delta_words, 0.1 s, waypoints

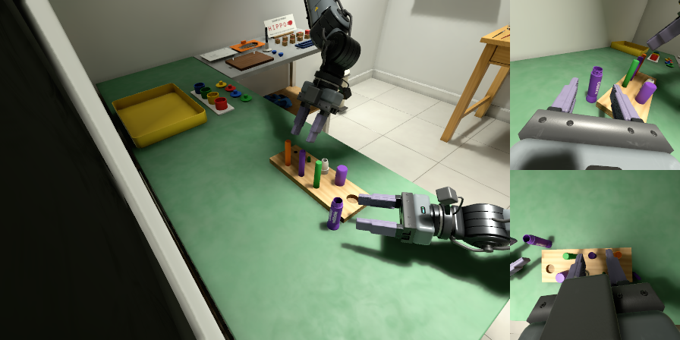R 96 385 558, -42 84 -35, -67 -3 74, 40. L 200 459 356, -93 14 34, 34 0 94, 60. Base. Camera 535, -5 67 74, 100 8 0

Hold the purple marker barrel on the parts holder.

R right 4 down 5 near 9 tipnear 2 cw 2 tipright 1 L away 1 B500500500
